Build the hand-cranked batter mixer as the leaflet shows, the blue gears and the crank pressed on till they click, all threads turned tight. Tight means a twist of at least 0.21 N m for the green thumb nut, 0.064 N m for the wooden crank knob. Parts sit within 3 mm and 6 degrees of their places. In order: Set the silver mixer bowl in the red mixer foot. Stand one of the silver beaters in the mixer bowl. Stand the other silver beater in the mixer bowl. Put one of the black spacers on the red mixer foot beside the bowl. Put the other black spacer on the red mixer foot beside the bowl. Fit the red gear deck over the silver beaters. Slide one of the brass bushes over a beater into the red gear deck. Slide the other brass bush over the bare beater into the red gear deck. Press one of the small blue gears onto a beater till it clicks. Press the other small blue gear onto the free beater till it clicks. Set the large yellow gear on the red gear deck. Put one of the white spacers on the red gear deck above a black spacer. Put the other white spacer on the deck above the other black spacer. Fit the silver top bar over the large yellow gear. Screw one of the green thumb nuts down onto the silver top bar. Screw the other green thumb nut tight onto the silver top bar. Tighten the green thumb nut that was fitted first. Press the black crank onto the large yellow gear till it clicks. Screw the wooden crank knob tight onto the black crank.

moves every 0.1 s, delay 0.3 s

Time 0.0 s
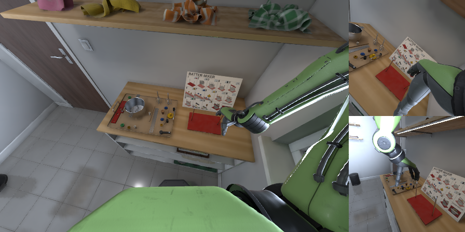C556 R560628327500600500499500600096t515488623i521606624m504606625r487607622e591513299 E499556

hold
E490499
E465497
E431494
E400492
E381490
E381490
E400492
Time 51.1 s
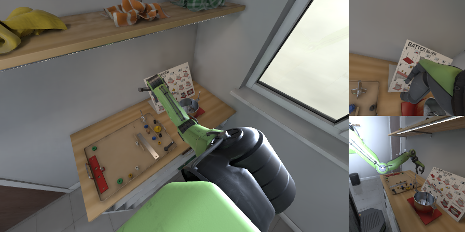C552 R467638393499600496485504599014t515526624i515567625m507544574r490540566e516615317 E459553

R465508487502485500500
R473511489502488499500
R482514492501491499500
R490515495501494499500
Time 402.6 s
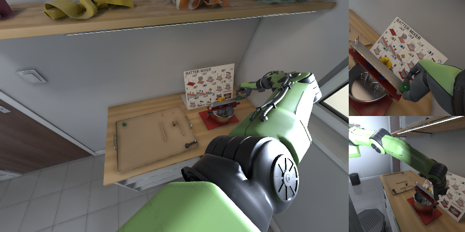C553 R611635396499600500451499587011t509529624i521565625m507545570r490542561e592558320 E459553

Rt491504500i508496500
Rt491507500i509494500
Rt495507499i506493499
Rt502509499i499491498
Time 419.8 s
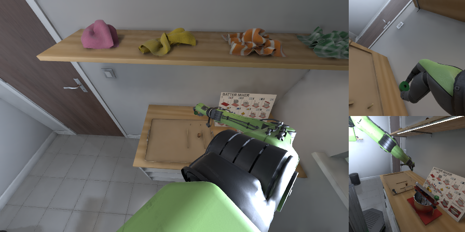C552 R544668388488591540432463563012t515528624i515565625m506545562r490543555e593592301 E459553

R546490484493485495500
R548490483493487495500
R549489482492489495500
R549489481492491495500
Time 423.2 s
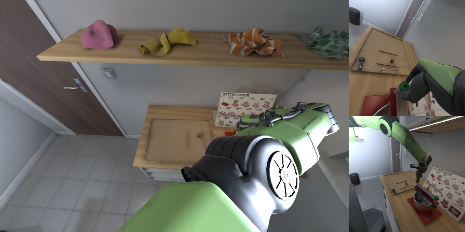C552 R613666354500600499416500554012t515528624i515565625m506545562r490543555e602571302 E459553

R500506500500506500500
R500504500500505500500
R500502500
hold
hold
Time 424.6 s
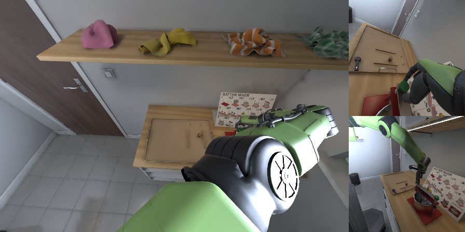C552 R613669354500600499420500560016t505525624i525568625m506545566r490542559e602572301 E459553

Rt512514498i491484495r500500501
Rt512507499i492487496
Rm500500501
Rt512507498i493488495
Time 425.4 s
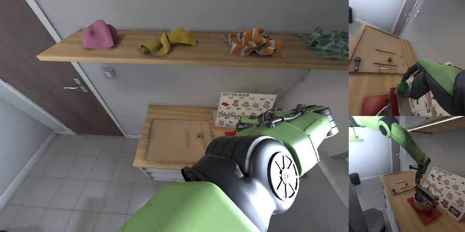C553 R613668354499600499420500560004t505534624i527562626m506545569r490542560e602572301 E459553

Rt511514495
Rt510515495
Rt505498500i498502500
Rt503495500i498505500
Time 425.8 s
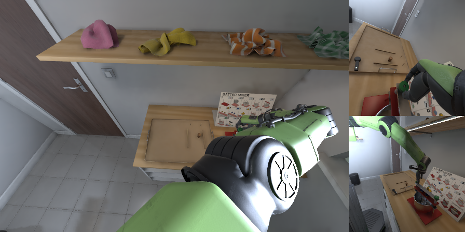C553 R613669354500600499420500560009t511530624i518564625m506545569r490541561e602572301 E459553

Rt502495500
Rt496497500i503503500
Rt489501500i511499500
Rt484505500i515495500
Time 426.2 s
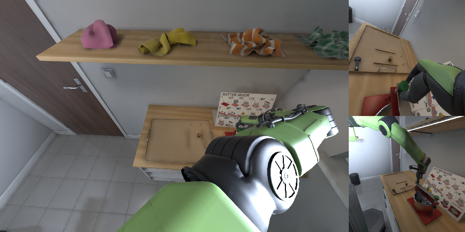C552 R613669354500600499420500560015t516526624i515568625m506545569r490541561e602572301 E459553

Rt486508500i514492500
Rt494509500i505491499
Rt504512499i497488497
Rt511515498i491484495
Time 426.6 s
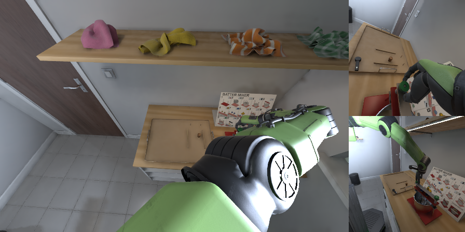C552 R613669354500600499420500560013t503527624i528566625m506545569r490541561e602572301 E459553

Rt513509499i492486496
hold
Rt512507498i494487495
Rt512508498i493487495
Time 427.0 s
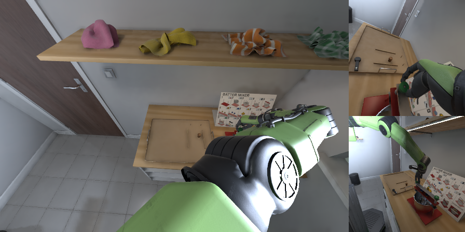C552 R613669354500600499420500560001t502537624i529561625m506545569r490541561e603572301 E459553

Rt512508497i492487494
Rt513510496i492487494
Rt513512495i493486494
Rt512513495
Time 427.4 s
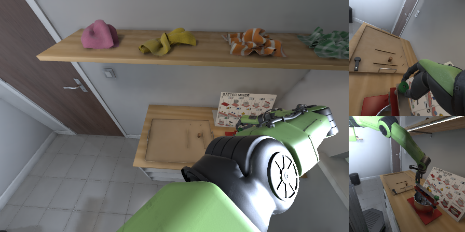C553 R613669354500600499420500560004t505534624i526562626m506545569r490541561e602572301 E459553

Rt511515495i498485495
Rt505499500i498501500
Rt504496500i498503500
Rt503495500i499505500
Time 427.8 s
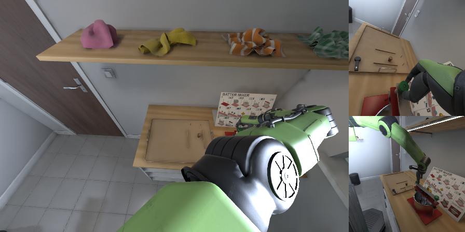C553 R613669354500600499420500560010t512529624i517564625m506545569r490541561e602572301 E459553

Rt500496500i501503500
Rt492499500i508501500
Rt485504500i514496500
Rt484508500i515493500
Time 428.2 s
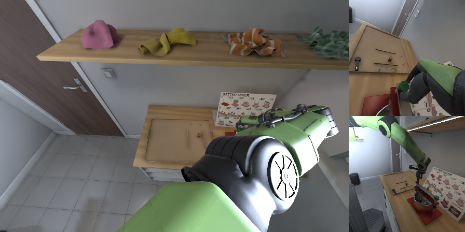C552 R613668354500600499420500560016t516525624i515568625m506545569r490541561e602572301 E459553

Rt490509500i509492500
Rt500511499i500490498
Rt509514499i493485496
Rt512514498i491483495
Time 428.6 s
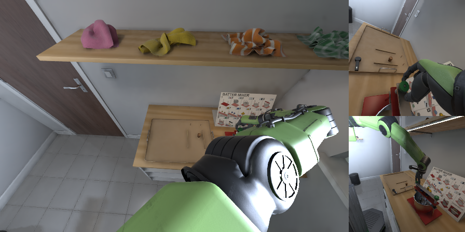C552 R613669354500600499420500560011t500529624i530565625m506545569r490541561e602572301 E459553

Rt512507499i493487496
Ri493487495
R501500499t512507498i493487495
Rt512508497i492487494
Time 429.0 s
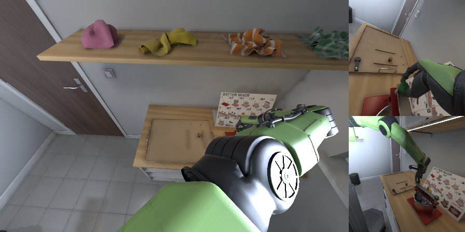C552 R613668354500600499420500560001t502537624i530561626m506545569r490541561e603572301 E459553

Rt513509496i492487494
Rt514511496i493486494
Ri495486495
Rt512514495i497485495
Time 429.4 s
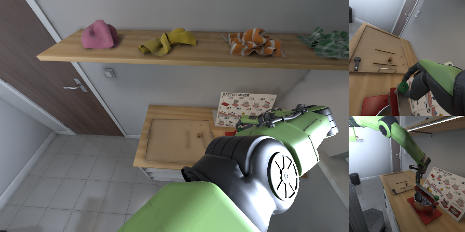C553 R613669354500600499420500560006t505533624i525563625m506545569r490541561e602572301 E459553

hold
Rt505497500i498502500
Rt504495500i499505500
Rt502495500
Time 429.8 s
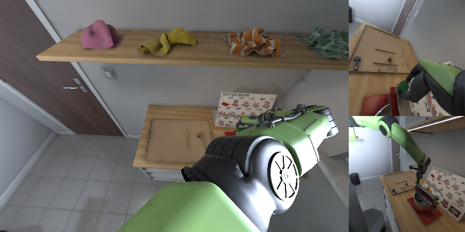C553 R613669354500600499420500560010t512529624i516564625m506545569r490541561e602572301 E459553

Rt495497500i505503500
Rt487502500i512499500
Rt484506500i516494500
Rt487509500i512492500
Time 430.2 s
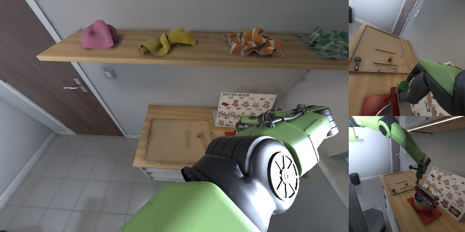C552 R613669354500600499420500560017t516524624i515569625m506545569r490541561e602572301 E459553

Rt497510500i504491499
Rt506513499i495487497
Rt512515498i491483495
Rt512508499i492486496
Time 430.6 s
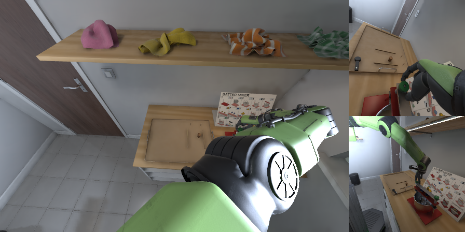C552 R613669354500600499420500560009t498530624i532564625m506545569r490541561e602572301 E459553

hold
Rt512507498i493487495
Rt512508497i492487494
Rt513509497i492487494
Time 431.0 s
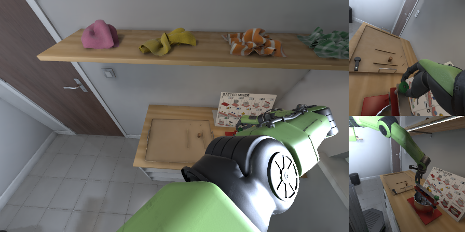C552 R613669354500600499420500560002t503536624i529562626m506545569r490541561e603572301 E459553

Rt513510496i493486494
Rt513512496i494486495
Rt512514495
Rt511515495i498485495
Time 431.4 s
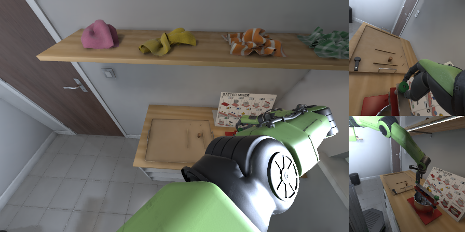C553 R613669354500600499420500560007t506532624i523564625m506545569r490541561e602572301 E459553

Rt506498500i498501500
Rt505495500i498504500
Rt504495500i499505500
Rt498497500i502503500
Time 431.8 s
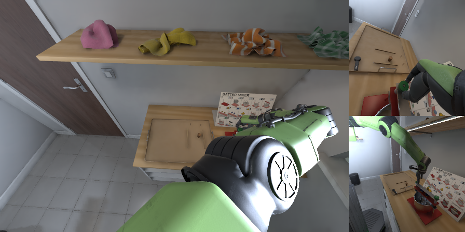C553 R613669354500600499420500560010t512529624i516564625m506545569r490541561e602572301 E459553

Rt490500500i509500500
Rt484504500i514496500
Rt484508500i514493500
Rt492509500i507492499
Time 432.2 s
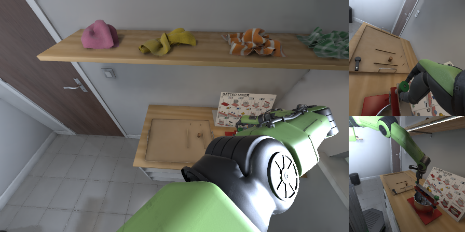C552 R613668354500600499420500560017t514524624i516569625m506545569r490541561e602572301 E459553

Rt503512499i499489498
Rt511514498i493484495
Rt512514498i492483495
Rt511507499i492487496
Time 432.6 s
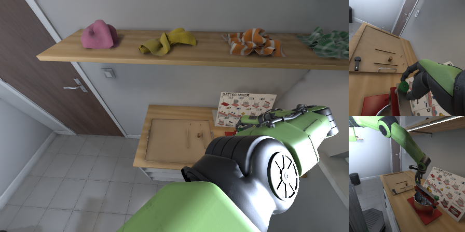C552 R613669354500600499420500560007t498532624i532563625m506545569r490541561e602572301 E459553

Rt511506499
Rt512507498i492487495
Rt513508497i493487494
Rt513509496i493487494
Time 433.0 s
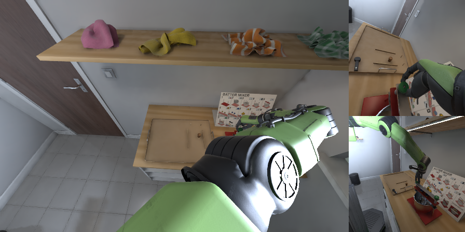C553 R613669354500600499420500560001t503537624i529561626m506545569r490541561e602572301 E459553

Rt514511496i494486494
Ri495486495
Rt512514495
hold
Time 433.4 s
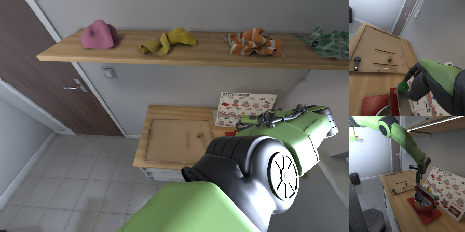C553 R613669354500600499420500560008t507531624i521564625m506545569r490541561e602572301 E459553

Rt505497500i498503500
Rt504494500i499506500
Rt501495500i500505500
Rt494498500i506502500
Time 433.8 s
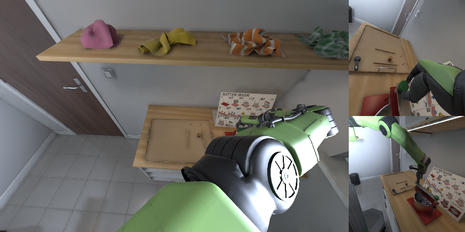C553 R613669354500600499420500560010t513529624i516564625m506545569r490541561e602572300 E459553

Rt486503500i512497500
Rt483507500i515493500
Rt489509500i511492500
Rt499510500i503490499
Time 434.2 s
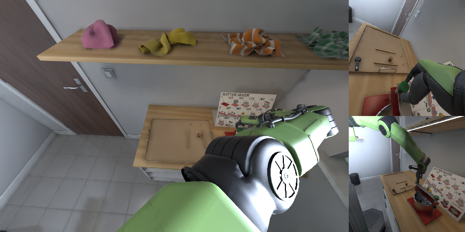C552 R613668354500600499420500560018t512524624i519569625m506545569r490541561e603572301 E459553

Rt508513499i494486497
R500500499t512514498i491483495
Rt512508499i492487495
Ri493487495
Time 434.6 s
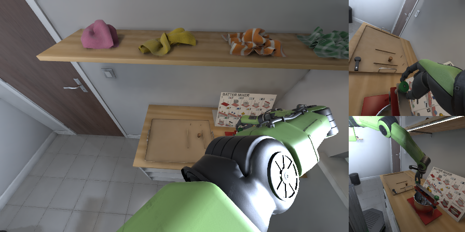C552 R613669354500600499420500560004t500534624i532562625m506545569r490541561e602572301 E459553

Rt512507498i493487494
Rt512508497i492487494
Rt513509496i492487494
Rt513510496i492486495
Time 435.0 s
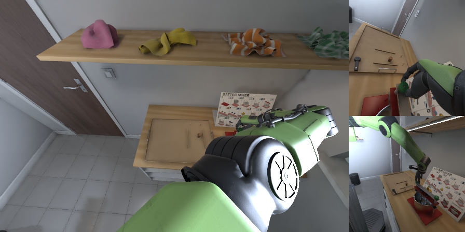C553 R613669354500600499420500560003t504535624i529562626m506545569r490541561e602572301 E459553

Rt513512496
Rt512514495i496485495
Rt511515495
Rt506498500i498501500
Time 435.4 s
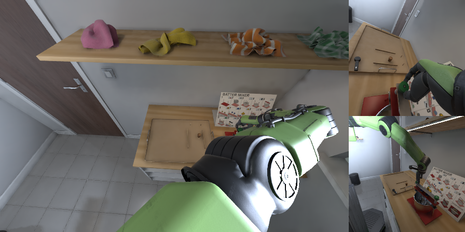C553 R613669354500600499420500560008t508531624i520564625m506545569r490541561e602572301 E459553

Rt504495500i499505500
Rt503495500
Rt497497500i504503500
Rt489501500i511499500
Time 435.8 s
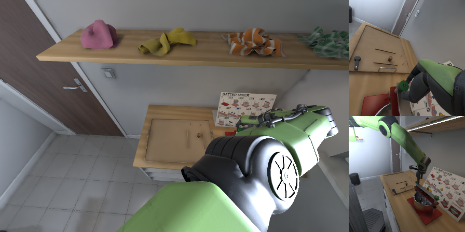C553 R613669354500600499420500560012t514528624i515566625m506545569r490541561e602572300 E459553

Rt483505500i515495500
Rt485508500i513493500
Rt494509500i505491499
Rt505512499i497488497
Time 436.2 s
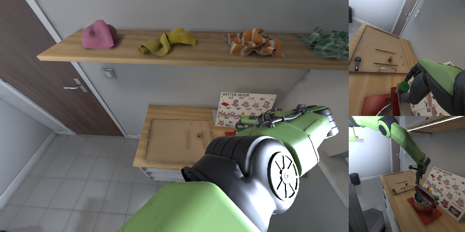C552 R613669354500600499420500560016t509525624i522568625m506545569r490541561e602572301 E459553

Rt512515498i492484495
Rt513509499i492486496
hold
Rt512507498i493487495
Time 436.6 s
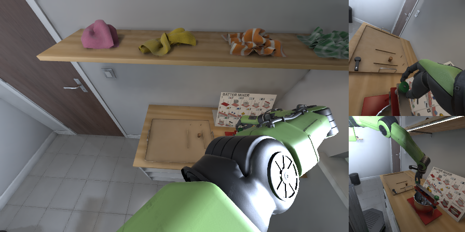C552 R613669354500600499420500560002t501536624i531561625m506545569r490541561e603572301 E459553

Ri493487495
Rt512509497i492486494
Rt513510496i492486494
Rt513512495i493486494
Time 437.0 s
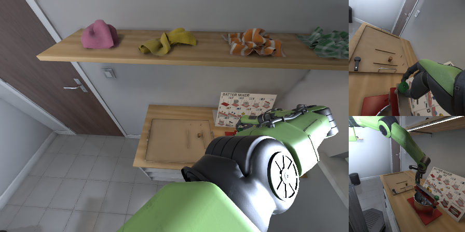C553 R613669354500600499420500560003t504535624i528562626m506545569r490541561e602572301 E459553

Rt513513495
Ri498485495
Rt506499500i498501500
Rt505496500i499504500
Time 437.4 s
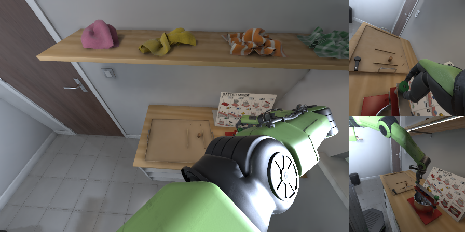C553 R613669354500600499420500560009t509530624i518564625m506545569r490541561e602572301 E459553

Rt504495500i500505500
Rt499496500i501503500
Rt491499500i507501500
Rt485504500i514496500
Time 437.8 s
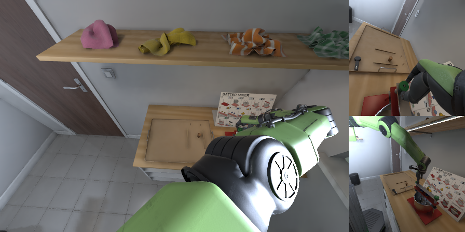C552 R613669354500600499420500560014t516526624i515567625m506545569r490541561e602572301 E459553

Rt484508500i515493500
Rt490509500i509492500
Rt500511500i500489499
Rt509514499i493485496
